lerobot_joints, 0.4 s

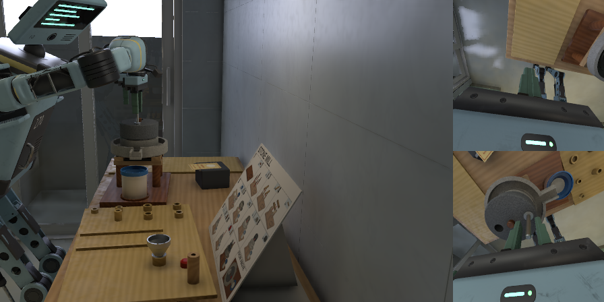R joints 130 19 -86 98 -73 96 -85, 445 -37 1103, 0 1 -100, -25 -97 -1, 27. L joints 123 69 -77 126 105 -106 59, 372 315 1082, 1 1 -100, -1 -100 -1, 0. Torso joints 435. Base. Camera 568 -1648 1358, 12 96 -24, 99 -12 3
{"right_j1.pos": 130.3, "right_j2.pos": 19.2, "right_j3.pos": -86.4, "right_j4.pos": 97.8, "right_j5.pos": -72.8, "right_j6.pos": 96.4, "right_j7.pos": -85.3, "right_grip.pos": 25, "left_j1.pos": 123.0, "left_j2.pos": 69.2, "left_j3.pos": -77.1, "left_j4.pos": 126.5, "left_j5.pos": 105.4, "left_j6.pos": -105.6, "left_j7.pos": 58.8, "left_grip.pos": 0, "t1.pos": 435.4, "forward.pos": 0.0, "left.pos": 0.0, "turn_left.pos": 0.0}

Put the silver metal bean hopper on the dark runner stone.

{"right_j1.pos": 131.1, "right_j2.pos": 18.9, "right_j3.pos": -85.7, "right_j4.pos": 96.9, "right_j5.pos": -71.9, "right_j6.pos": 97.4, "right_j7.pos": -85.6, "right_grip.pos": 26, "left_j1.pos": 123.0, "left_j2.pos": 69.2, "left_j3.pos": -77.1, "left_j4.pos": 126.5, "left_j5.pos": 105.4, "left_j6.pos": -105.6, "left_j7.pos": 58.7, "left_grip.pos": 0, "t1.pos": 435.4, "forward.pos": 0.0, "left.pos": 0.1, "turn_left.pos": 0.0}
